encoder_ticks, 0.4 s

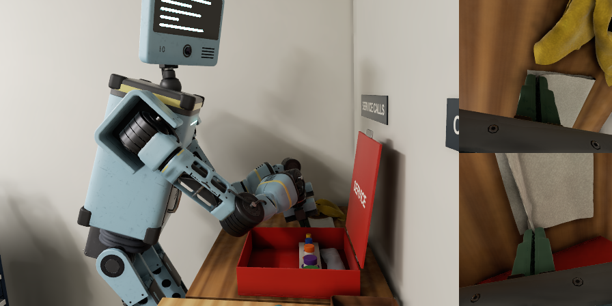R joints 63 3 -62 80 25 -92 -21, 512 5 792, 28 -3 -96, 94 -17 28, 2. L joints 42 -6 6 90 -5 -97 75, 548 236 790, 26 -4 -97, 95 -17 26, 2. Torso joints 461. Base. Camera 285 -1179 1285, -2 99 -16, 100 1 -6
2766,2087,1345,2957,2327,1000,1805,2,2528,1976,2111,3069,1994,945,2900,2,461,0,0,2048

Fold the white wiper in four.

2760,2086,1342,2951,2327,1005,1805,0,2522,1977,2112,3067,1995,948,2898,4,461,0,0,2048
